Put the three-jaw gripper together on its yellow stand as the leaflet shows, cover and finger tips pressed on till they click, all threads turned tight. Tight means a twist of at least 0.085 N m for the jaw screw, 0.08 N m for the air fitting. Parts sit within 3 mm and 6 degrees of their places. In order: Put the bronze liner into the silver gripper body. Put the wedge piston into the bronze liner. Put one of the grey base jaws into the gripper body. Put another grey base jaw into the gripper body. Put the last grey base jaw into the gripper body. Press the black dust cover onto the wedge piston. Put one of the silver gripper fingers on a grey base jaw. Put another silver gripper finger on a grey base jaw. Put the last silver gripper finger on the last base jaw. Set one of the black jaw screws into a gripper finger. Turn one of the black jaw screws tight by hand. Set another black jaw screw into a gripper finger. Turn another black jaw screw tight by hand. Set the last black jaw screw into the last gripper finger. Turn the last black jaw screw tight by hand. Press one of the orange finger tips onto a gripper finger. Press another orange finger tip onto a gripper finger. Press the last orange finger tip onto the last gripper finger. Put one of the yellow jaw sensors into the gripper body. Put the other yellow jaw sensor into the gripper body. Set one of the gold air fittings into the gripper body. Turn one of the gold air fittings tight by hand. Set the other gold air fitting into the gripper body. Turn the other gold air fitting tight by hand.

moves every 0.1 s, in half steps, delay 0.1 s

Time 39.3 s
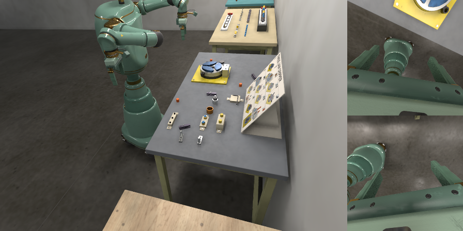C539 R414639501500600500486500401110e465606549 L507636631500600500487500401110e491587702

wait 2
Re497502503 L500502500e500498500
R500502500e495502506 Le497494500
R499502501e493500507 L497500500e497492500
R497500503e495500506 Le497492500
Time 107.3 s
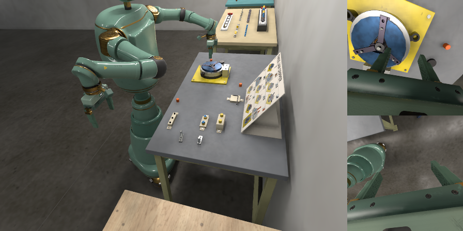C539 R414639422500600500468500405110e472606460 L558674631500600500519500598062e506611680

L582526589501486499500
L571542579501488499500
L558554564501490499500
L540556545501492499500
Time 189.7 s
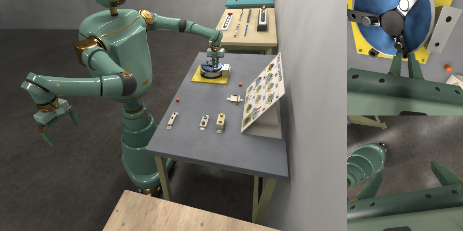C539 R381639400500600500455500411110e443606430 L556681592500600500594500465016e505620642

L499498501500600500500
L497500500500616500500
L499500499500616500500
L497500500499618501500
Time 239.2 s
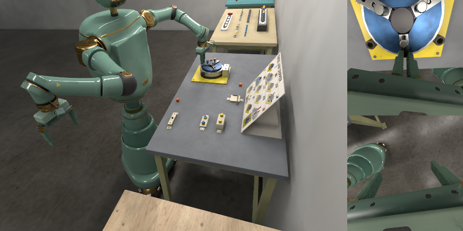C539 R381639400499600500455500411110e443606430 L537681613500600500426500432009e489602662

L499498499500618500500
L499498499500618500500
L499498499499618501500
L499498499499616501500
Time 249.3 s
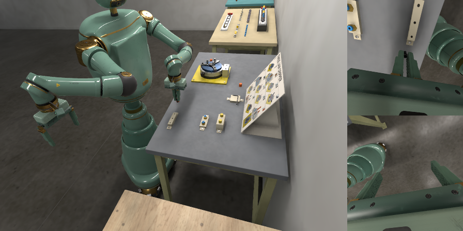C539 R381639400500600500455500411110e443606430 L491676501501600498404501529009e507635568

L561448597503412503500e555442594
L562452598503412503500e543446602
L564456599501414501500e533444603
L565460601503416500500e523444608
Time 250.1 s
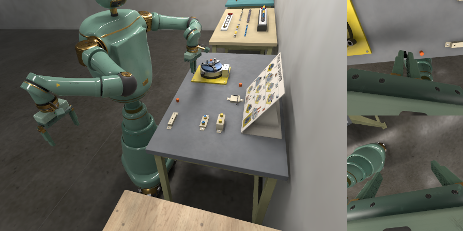C539 R381639400500600500455500411110e443606430 L520656547500600500453500412009e520609619

L567476605501416499500
L567482605501418499500
L567486605501418501500
L567490605501418501500
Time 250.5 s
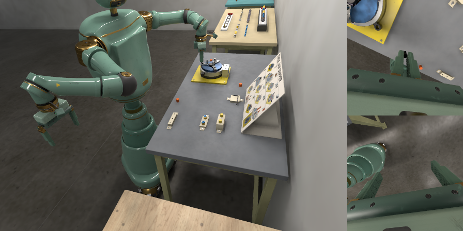C539 R381639400500600500455500411110e443606430 L532653568500600500507500400009e514604635

L567496605501418499500
L567504605501418499500
L564514602501420499500
L564522602501420499500
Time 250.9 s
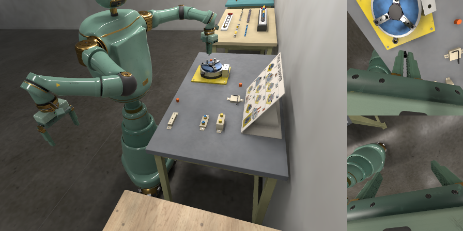C539 R381639400500600500455500411110e443606430 L548653594499600500570500429009e504599650

L564536599501420499500
L559548595501422499500
L549560580501430499500
L539568563501442499500
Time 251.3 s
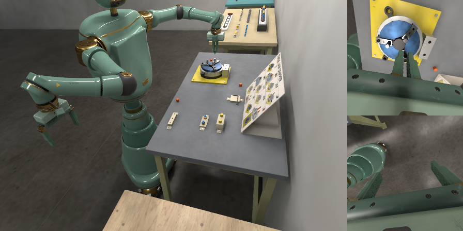C539 R381639400500600500455500411110e443606430 L560661612499600499597501474009e501600653

L529566543503456497500
L518554528503470497500
L508532512501486499500
hold
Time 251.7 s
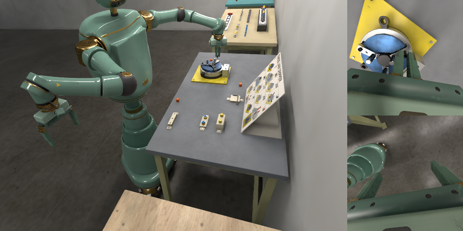C539 R381639400500600500455500411110e443606430 L565675622499600500600501505009e502604651

hold
hold
hold
L501502496
L501504490499500499500
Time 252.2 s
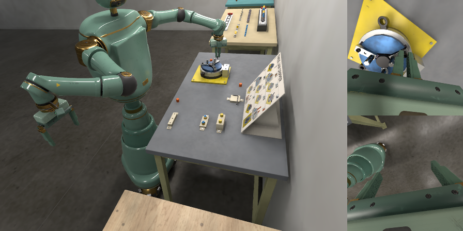C539 R381639400500600500455500411110e443606430 L565675621499600500600501504009e502604651

L500506489
L501504490
L500504492
L500504494
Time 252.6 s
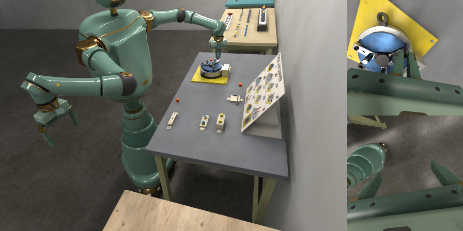C539 R381639400500600500455500411110e443606430 L566676619500600500600500504009e503605650

L499504499
L499504501
hold
L500502500
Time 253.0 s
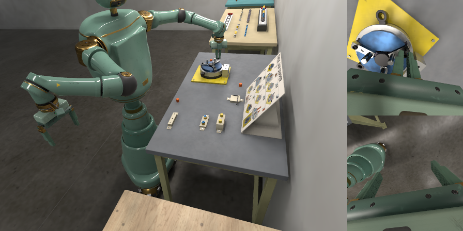C539 R381639400500600500455500411110e443606430 L566677619500600500600500504009e503605650

L500502500
L500502500
L499504501
L499510501
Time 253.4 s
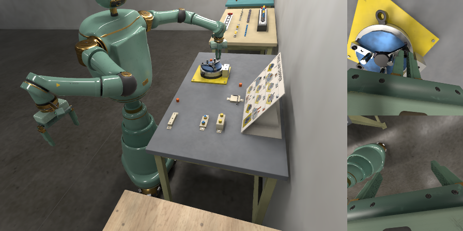C539 R381639400500600500455500411110e443606430 L566677619500600500600500504009e503605650

L500500500
hold
hold
hold
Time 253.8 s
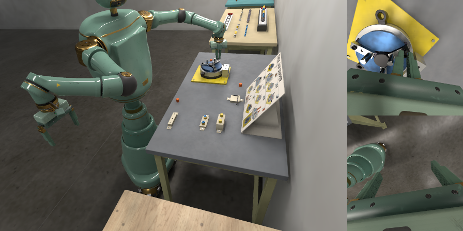C539 R381639400500600500455500411110e443606430 L566677619500600500600500504009e503605650

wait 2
L499492501
L499486501
hold
L500496500
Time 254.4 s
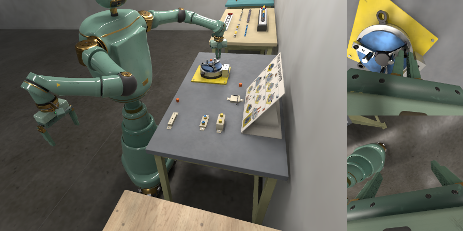C539 R381639400500600500455500411110e443606430 L566676619500600500600500504009e503605651

hold
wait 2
L499502501
L499506501
L499506501
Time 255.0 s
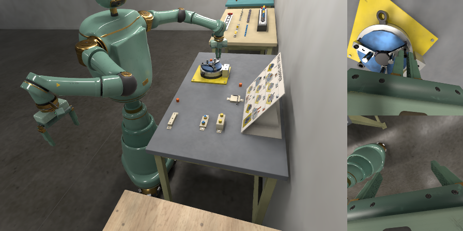C539 R381639400500600500455500411110e443606430 L566676619500600500600500504009e503605650

L499504501
L500502500
L500502500
L500502500
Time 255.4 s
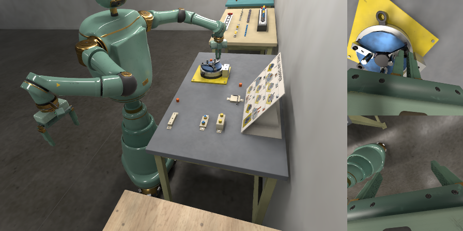C539 R381639400500600500455500411110e443606430 L566677619500600500600500504009e503605650

L499502501
L499504501
hold
L500506500
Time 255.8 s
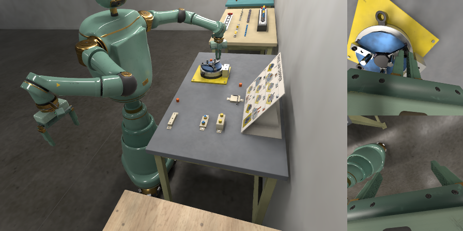C539 R381639400500600500455500411110e443606430 L566678619500600500600500504009e503605650

L500508500
L500508500
L500506500
L497504500
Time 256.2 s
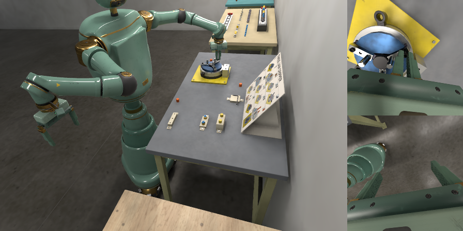C539 R381639400500600500455500411110e443606430 L566679619500600500600500504009e503606650

L499502499
hold
L500500500
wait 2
L500500500500550500500
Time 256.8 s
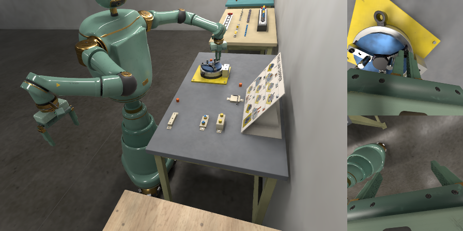C539 R381639400500600500455500411110e443606430 L566680619500600500600500504009e503606650

L499500499500600500500
L499500499500616500500
L497500500499616501500
L499500501499616501500
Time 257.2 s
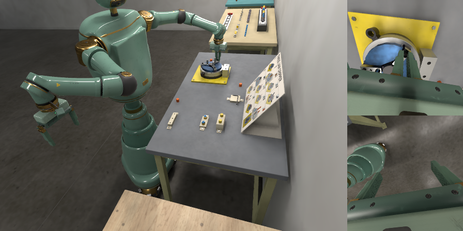C539 R381639400500600500455500411110e443606430 L565680619500600500585500447009e503607650

L499500501500616500500
L499500501500618500500
L499500501500618500500
L500500503500616500500
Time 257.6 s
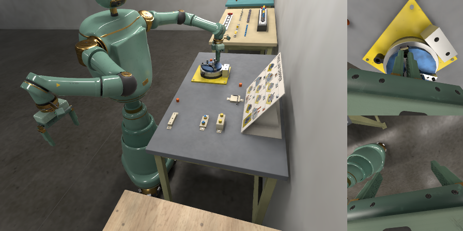C539 R381639400500600500455500411110e443606430 L565680619500600500501500400009e502608650

L500502503500616500500e501498499
L500502503500616500500
L500502503501616501500
L500502503501618501500
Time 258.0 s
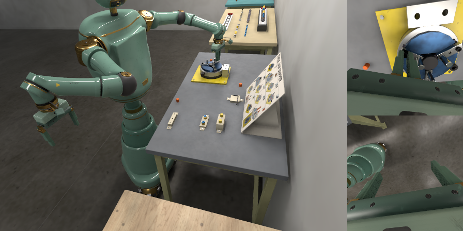C539 R381639400500600500455500411110e443606430 L565680619500600500430500428009e502608650

L501502501500616500500
L501502501500616500500
L501502501500618500500
L501502501500618500500
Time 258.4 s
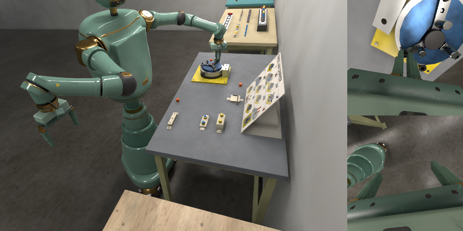C539 R381639400500600500455500411110e443606431 L566680619500600500400500510009e502610650

L501502501500618500500
L501502501500616500500
L501502501500616500500
L500502500500616500500e499500501
